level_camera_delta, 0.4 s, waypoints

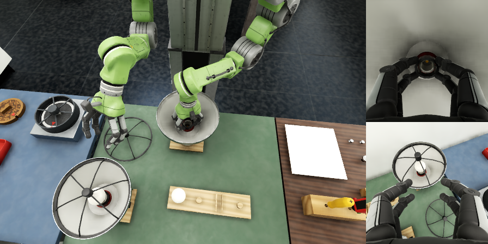R -256 550 250, -32 74 -58, -87 0 48, 57, tips 18 -37 146, 18 36 147, -18 36 147, -18 -36 147. L 7 722 397, -1 100 0, 93 0 37, 32, tips 20 24 145, 18 -25 146, -18 -25 146, -18 24 146. Base. Camera 890, -1 88 48, 100 2 0

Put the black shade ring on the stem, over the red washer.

R500500500500500500501t500499500i500500500m500500500r500500500 L500500501499598500485t499484494i500526490m500527490r500473489 B500500500
